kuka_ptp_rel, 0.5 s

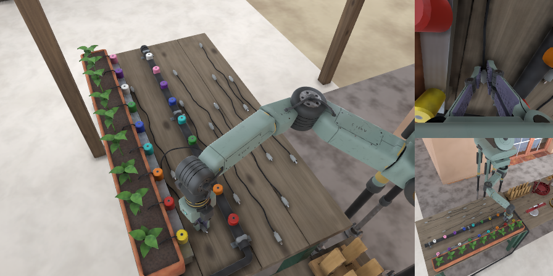R joints 65 99 -92 82 -79 89 91, 760 -223 18, -1 4 -100, -96 -28 0, 11. Torso joints 611. Base. Camera 886 105 841, -26 -57 -78, -91 41 0

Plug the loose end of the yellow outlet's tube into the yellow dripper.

PTP_REL {A1 -0.16, A2 1.59, A3 1.29, A4 -0.78, A5 1.38, A6 1.61, A7 -0.32}
GRIP(0.0)
